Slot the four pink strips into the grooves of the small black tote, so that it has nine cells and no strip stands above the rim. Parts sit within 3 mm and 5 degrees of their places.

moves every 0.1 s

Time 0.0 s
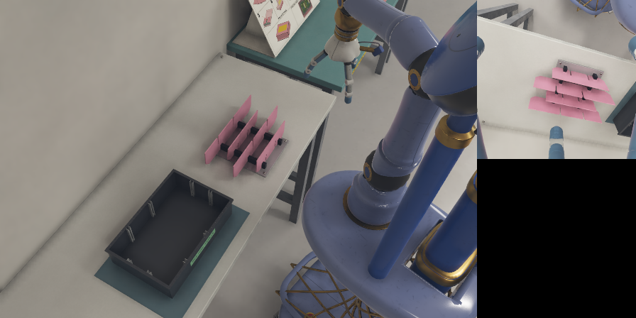C552 R573725497501600500431500428142t500418647i571541647m429541647e597651420

hold
R497502500t500506500i495497500m505497500
R493505500500501500500t500512500i490494500m510494500
R486509500500505500500t500511500i490494500m510494500
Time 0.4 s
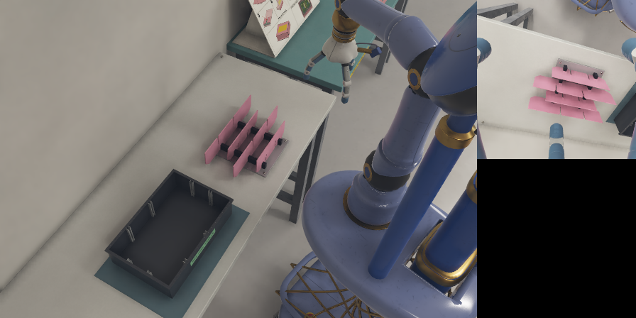C552 R571726497501600500430500429130t500427647i563537647m437537647e597651421

R480514500500510500500t500509499i491495499m509495499
R472520500500517500500t500506500i491495500m509495500
R465524500500524500500t500505500i490495500m510495500
R461527500500528501500t500506500i490494500m510494500
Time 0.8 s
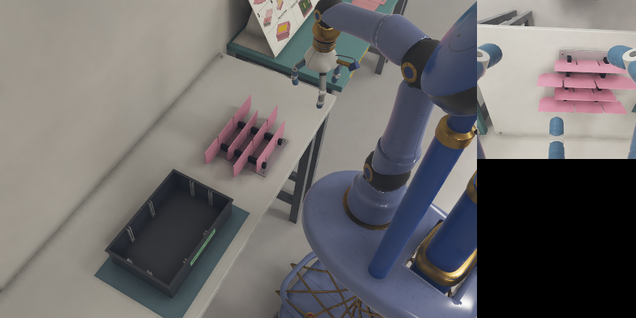C552 R558735497501600499413501451108t500435647i552530647m448531647e595650426

R458529500500530501500t500507500i490494500m510494500
R458530499500530501500t500508500i490494500m510494500
R457530500501530501500t500508500i490494500m510494500
R457530500501531501500t500508500i490494500m510494500
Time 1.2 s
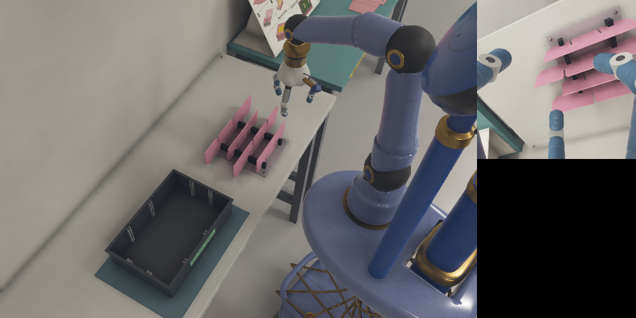C552 R540748497501600500400501492084t500445647i541523647m459523647e589652438

R457531500500531501500t500508500i490494500m510494500
R459532500500530501500t500509500i489494500m511494500
R461532500501529501500t500510500i489494500m511494500
R467531500501526501500t500512500i489494500m511494500
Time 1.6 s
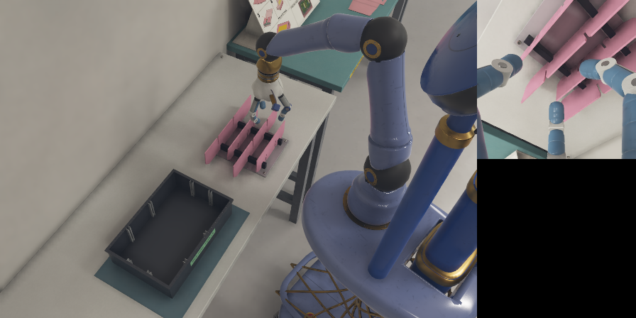C552 R524762497501600500406501535058t500456647i529517647m471517647e579656452

R475528500501520501500t500512500i491495500m509495500
R484523500501513501500t500512500i495497500m505497500
R492517500500506501500t500513500i496498500m504498500
R497510500500502501500t500501499i497498499m503498499
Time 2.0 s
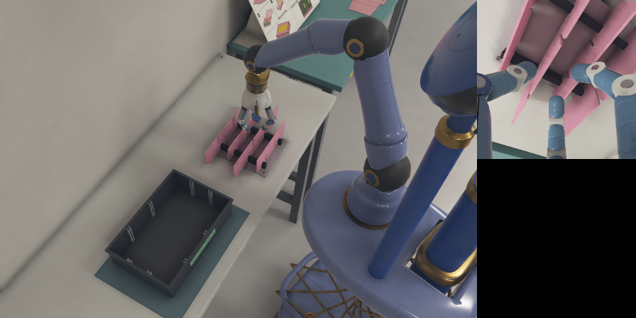C552 R518771496501600499413501550037t500471647i522513647m478513647e572660458

Rt500509497i487492494m513492494
R500501500t500503500i499500500m500499500
Rt500503501i502501501m498501501
Rt500502502
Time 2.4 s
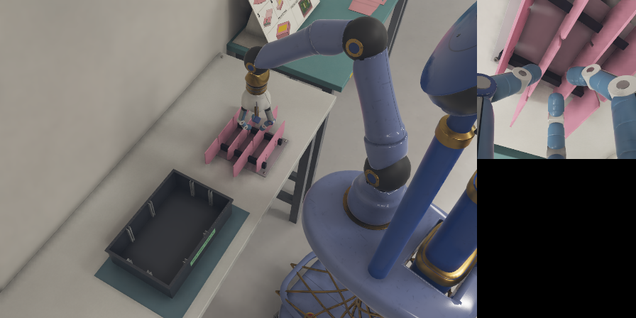C552 R517771496500600500413500550028t500474646i517510646m482510646e572661458

R502502499
R505507496t500502500
R505511496
R502514498
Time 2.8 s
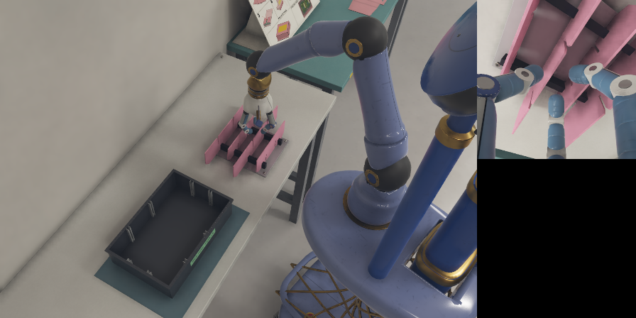C552 R519774495500600500413500550031t500476647i520512647m480511647e572661458

R500516499
R500516500t500501500
R500513500t500505500i496498500m504498500
R500511500
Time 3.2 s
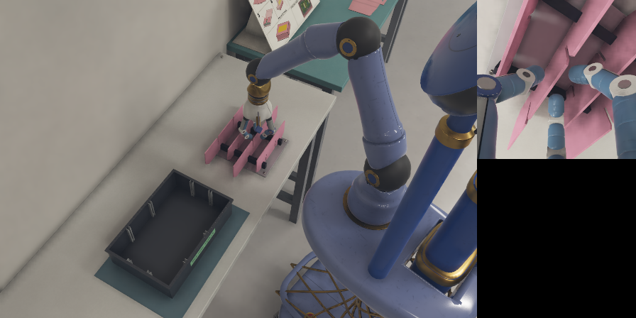C552 R519781495500600500413500550027t500479647i519511647m481511647e569663461

R500508500t500505500i496498500m504498500
R500505500t500505500i496497500m504498500
Rt500505500i496497500m504498500
Rt500505500i496497500m504497500
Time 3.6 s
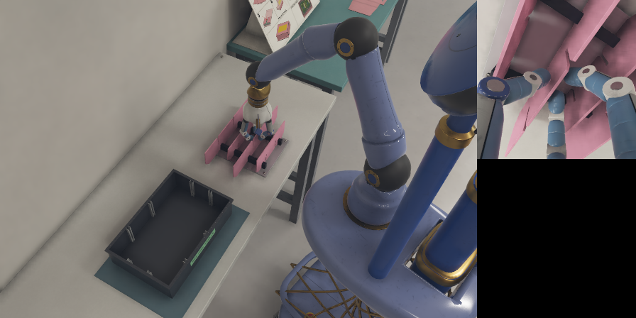C552 R519783495500600500413500550017t500484647i515508647m485509647e568664462

Rt500505500i495498500m505497500
Rt500505500i495498500m505497500
R500500500t500505500i495498500m505497500
Rt500501500i495497500m505497500
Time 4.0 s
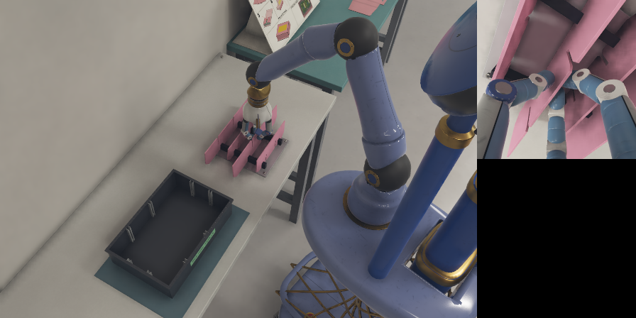C552 R519783495500600500413500550007t500489647i510506647m490506647e568664462

Ri495497499m500500499
R500496500i495496499
R500489500t500511495i491494494m510494494
R501479499t500522488i478486482m525485483
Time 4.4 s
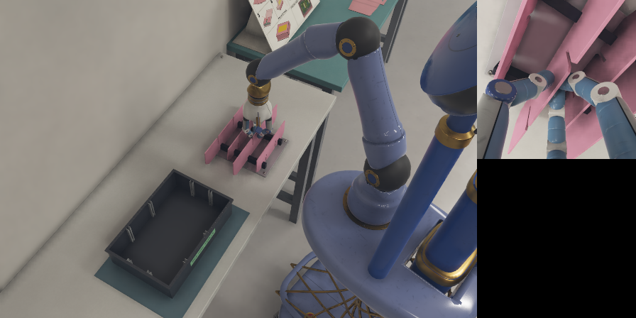C552 R519781495500600500413500550003t500489647i506505647m491505646e569663461

R500471499t500531478i468480467m534480469
R500464499t500531478i467480466m534480467
R500458499500500500500
R495459491500494500500
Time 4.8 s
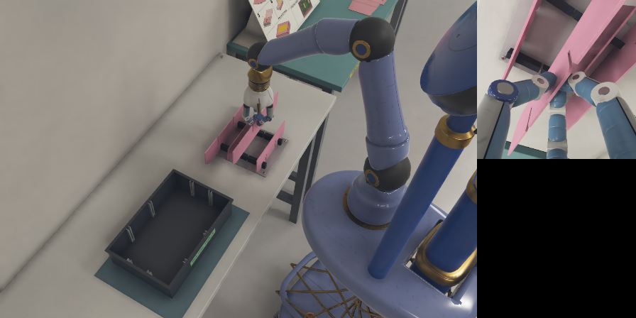C552 R519764495500600500413500549000t500492646i505504646m495504645e574658455

R488467479500485500500m532480468
R482478471499475500500
R481487467499468500500
R481493466499464499500
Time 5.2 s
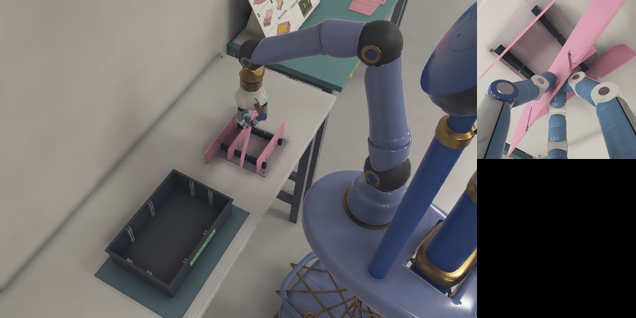C552 R512755482500600500401500513000t500492646i505504646m495504645e577656448

R480496466500462499500
R479498466499462500500
R479499465499463500500
R480500465499463500500
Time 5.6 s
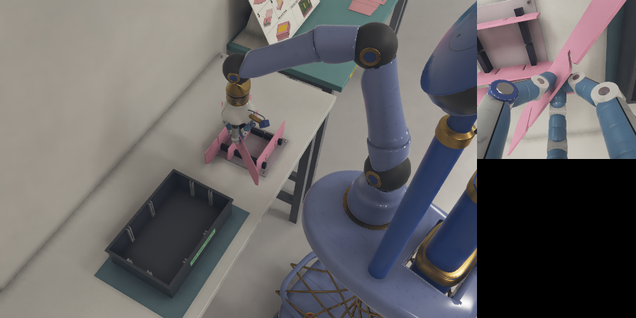C552 R504755470501600499406500465000t500492646i505504646m495504645e574656447

R480500465499463500500
R480500466499463500500
R480500465499463500500
R480500465500463500500
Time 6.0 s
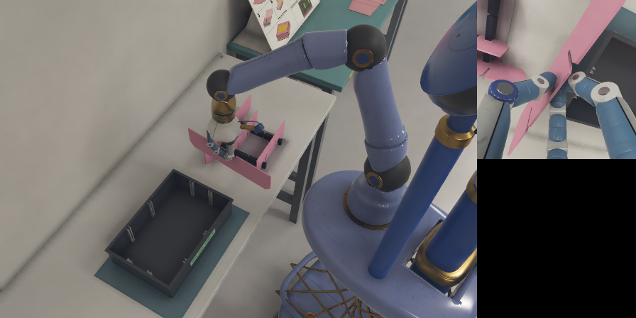C552 R496755455502600499438500422000t500492646i505504646m495504645e569658448

R480500465500463499500
R480500465500463499500e480511507
R479500465499463500500
R479500466499463500500
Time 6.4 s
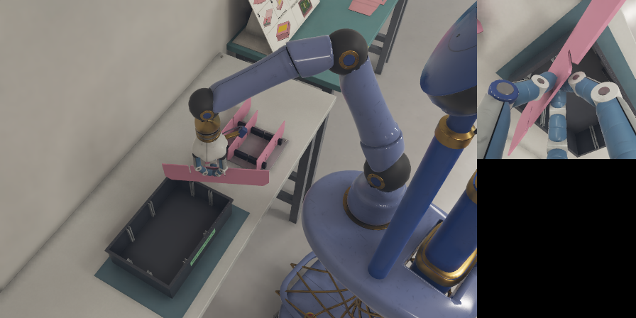C552 R486755438503600500494500400000t500492646i505504646m495504645e560662450

R480499465500463500500
R480500465500463500500
R480500465500463500500
R480501465500463500500
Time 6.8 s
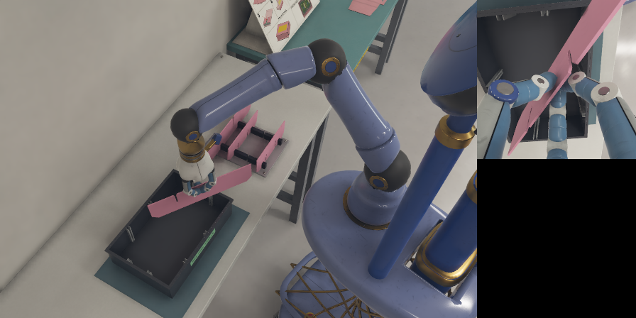C552 R478755426504600502541500409000t500492646i505504646m495504645e550668450

R480502465500463500500
R480504465500465500500
R480506466500469500500
R484509471500478501500
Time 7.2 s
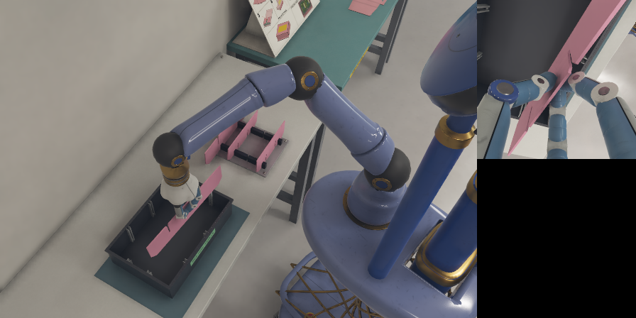C552 R469757410503600504582499443000t500492646i505504646m495504645e538677446

R489511480500488501500
R494508490
R498504497
hold
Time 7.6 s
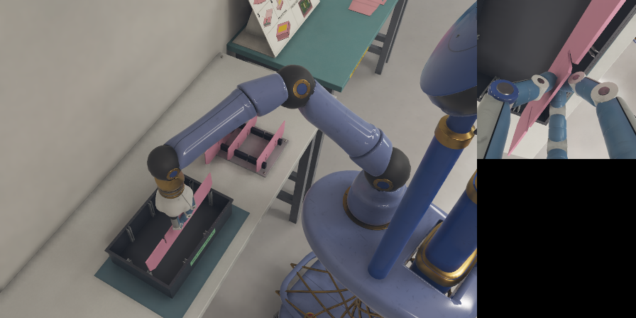C552 R467760406503600504586500449000t500492646i505504646m495504645e534680443

hold
hold
R499501501
R499502503499500501500
R498503504499501501500
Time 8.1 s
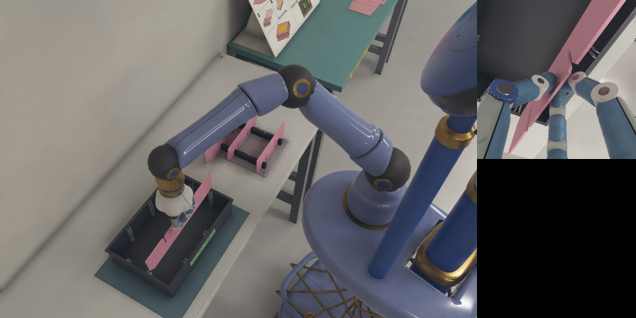C552 R466760406502600504586500449000t500492646i505504646m495504645e534680443

R498503504499501501500
R498504503499501501500
R499505503
R499505503500500501500
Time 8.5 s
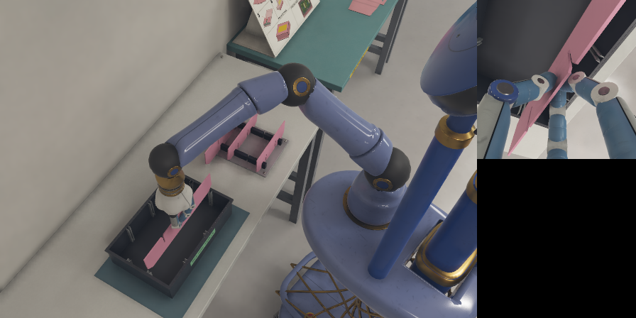C552 R466762407501600502585501448000t500492646i505504646m495504645e534681445

R499505501500500501500
R500505500
R500505500
R500506500
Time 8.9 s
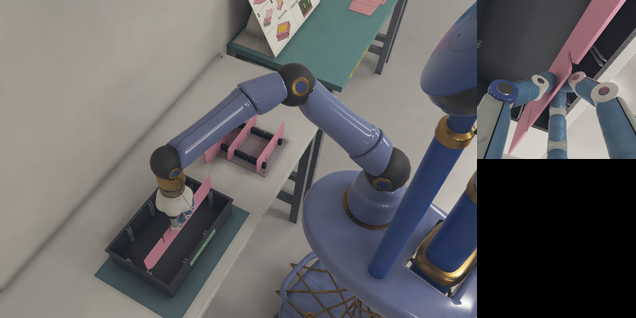C552 R465765408500600502585501448000t500492646i505504646m495504645e534681445

R500506500
R501505500
R500505500
R500505500
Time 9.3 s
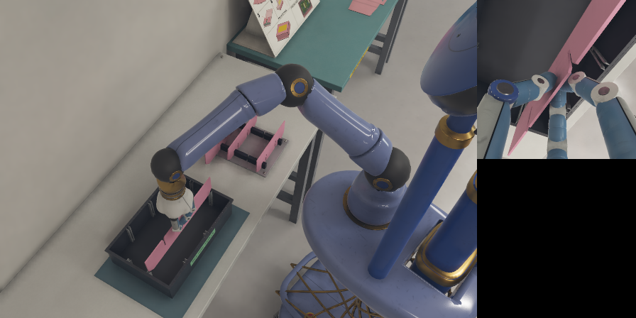C552 R465767408500600502585501448000t500492646i505504646m495504645e533682445

R499505498
R499504497
R499504498499500501500
R500504501498500501500
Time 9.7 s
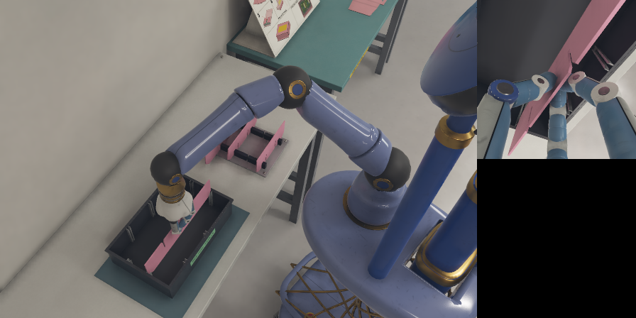C552 R465769407500600502585501447000t500492646i505504646m495504645e533683445

R500504501498500501500
R500504500498500501500
R501504501498500501500
R501505501
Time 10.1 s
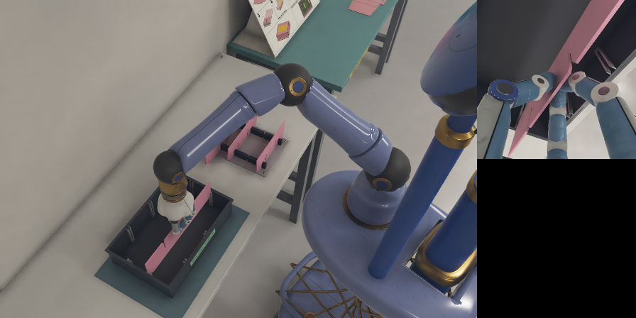C552 R465771407498600499585501447000t500492646i505504646m495504645e533683447

hold
hold
hold
R500505501
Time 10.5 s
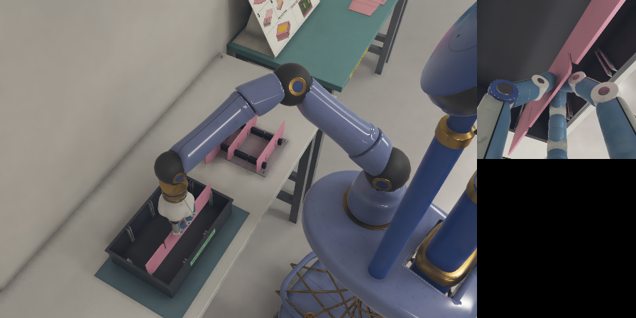C552 R465772408498600499585501447000t500492646i505504646m495504645e533683447

R500511500
R500515500
R500517500
R500517501
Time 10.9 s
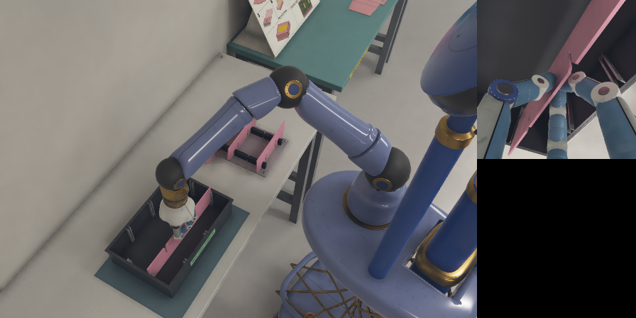C552 R465779408498600499585501448000t500492646i505504646m495504645e532685447

R500515501
R500511500
R500507500t500523485i474484477m526484478
Rt500508496i490494494m510494494
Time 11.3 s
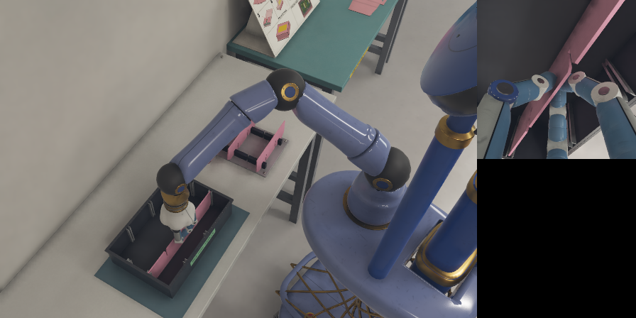C552 R465783408498600499585501448000t500492646i505504646m495505645e530687447

R501501501t500499500i501500500m499500500
Rt500499500i501500500m499501500
Rt500499499i501501499m499501499
Rt500499499i501501499m499501499
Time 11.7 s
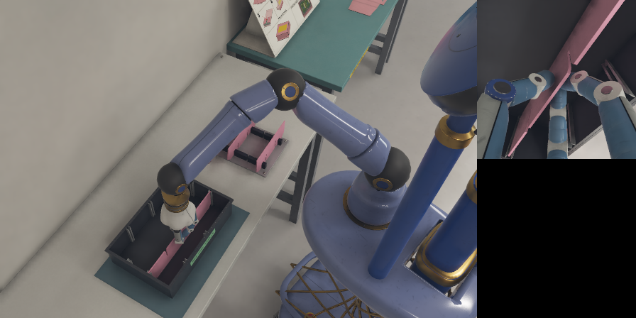C552 R465783408498600499585501448004t500489647i507506646m493506645e530687447

R500500500t500496500i504502500m497501500
Rt500495500i505501500m496501501
Rt500497500m495501501
hold
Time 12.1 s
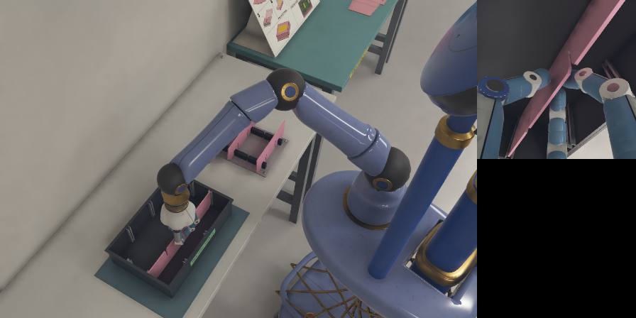C552 R465783408498600499585501448012t500485646i512507646m489507646e530687447

Ri502500501
hold
hold
R501493500
R501485499t500497500i503502499m497501500
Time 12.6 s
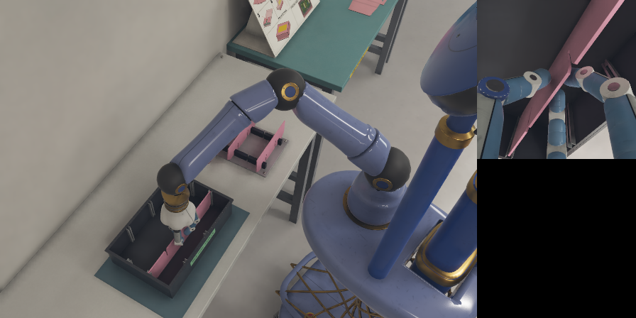C552 R465782408498600499585501448014t500485646i513507647m487508646e530687447

R502477500t500491500i507505499m492504500
R502472503499502500500i507505500
R505474516499509500500
R508478529500518500500
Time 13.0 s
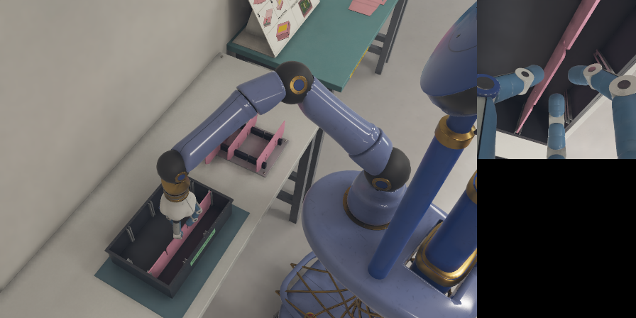C552 R466772410498600498582501443030t500476646i519512646m481511646e535681449

R511486536500527500500
R511492538500534499500i501500500e519486511
R511495538500537499500
R512497539500537499500
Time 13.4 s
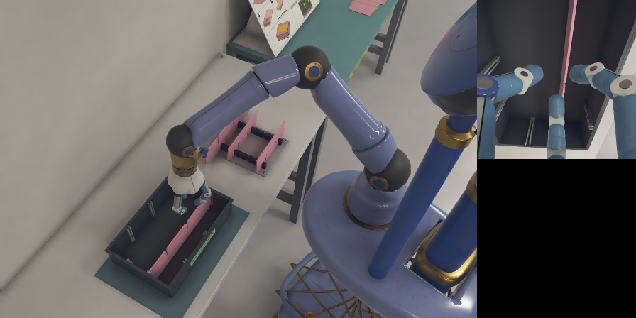C552 R471767426497600499549501413032t500476646i521512647m480512646e544675453

R513499538500537499500
R512500538500537499500
R512500538500537499500
R512499538500537499500
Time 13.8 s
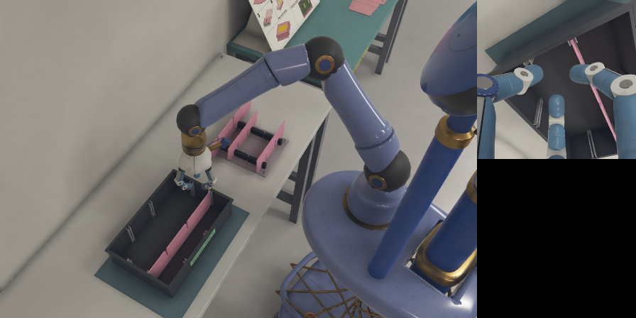C552 R476767442498600500497500400032t500476646i521512647m480512646e550670455

R512499538500537499500
R512500538500537500500
R512500538500537500500
R512499538500537499500
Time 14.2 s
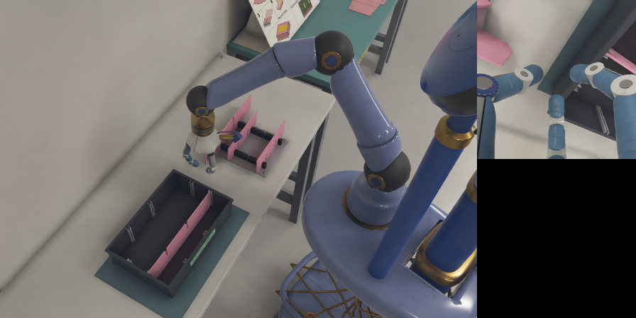C552 R481767456498600501451500413032t500476646i521512647m480512646e555667456

R512500538499537499500
R512500539499537500500
R512500539500537500500
R512500538500537500500
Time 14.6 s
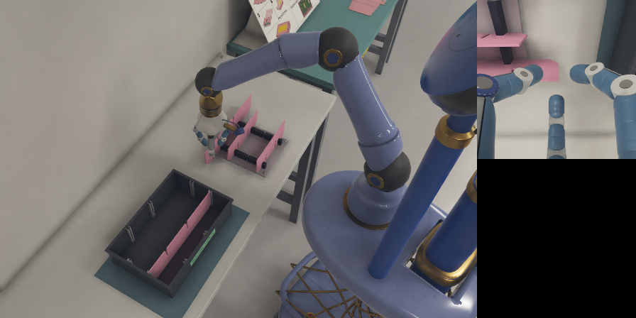C552 R486767474499600500410500457032t500476646i521512647m480512646e557667458

R512500538500537500500
R512500539500537500500
R512502538500537500500
R511504538500536500500
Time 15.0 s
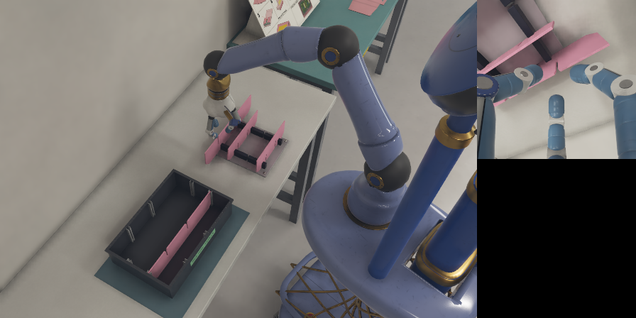C552 R491768490500600500401500510032t500476646i521512647m480512646e558668460

R512508537500533500500
R511511535500529500500
R508514526500518500500
R505514515500508500500
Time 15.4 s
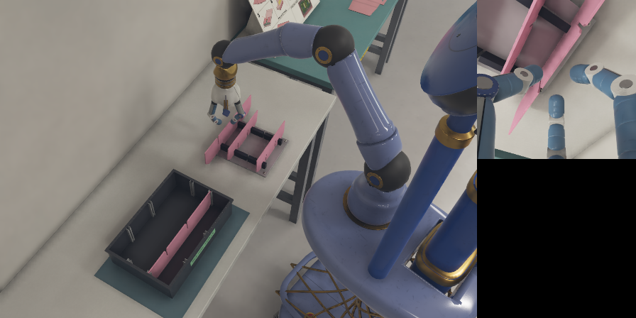C552 R496772504500600500412500548032t500476646i521512647m480512646e557671465

R502509506
hold
hold
hold
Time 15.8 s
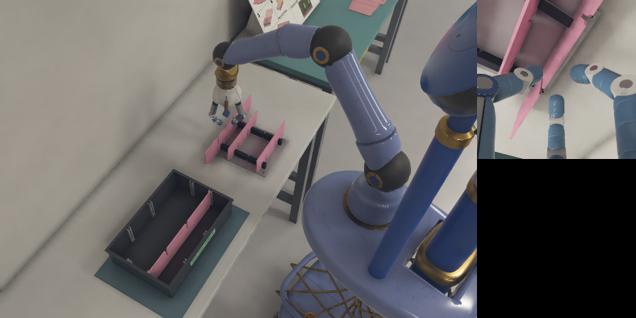C552 R496775505500600500413500550032t500476646i521512647m480512646e556672466

R500504500
R501509501
R500513501
R500515500t500502500i498499500m501499500
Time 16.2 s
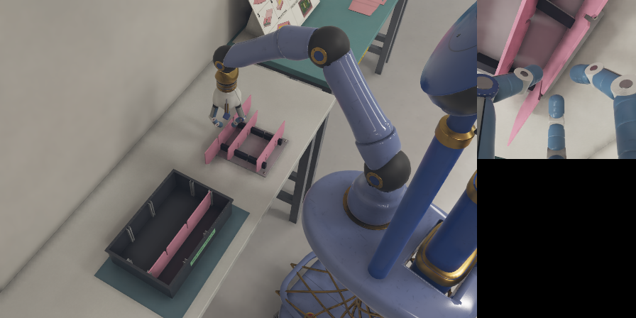C552 R496779506500600500413500550032t500476646i521512647m480512646e555673467

R500514499t500505500i496497500m503498500
R500510500
R500506500t500505500i496497500m503498500
R500503500t500504500i495498500m504498500
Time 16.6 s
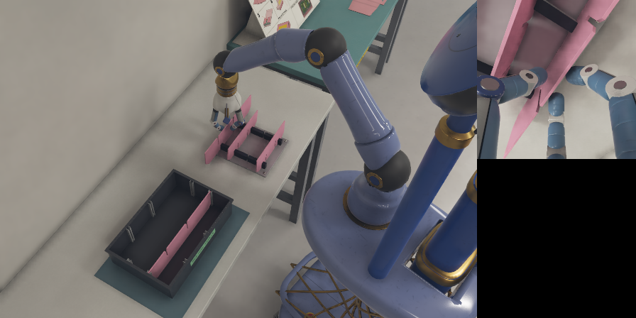C552 R496783506500600500413500550022t500482646i517509647m483510646e554675468

Rt500504500i495498500
Rt500504500i495498500m504498500
R500500500t500504500i495497500m504498500
Rt500504500i495497500m504498500
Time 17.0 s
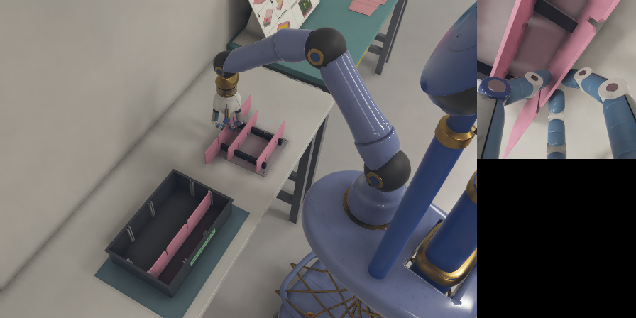C552 R496783506500600500413500550012t500486646i511507647m487508646e554675468

Rt500504500i495497500m504498500
Rt500505500i495497499m504498500
R500499500t500499500i495497499m504498500
R500493500t500499500i495497499m504497500
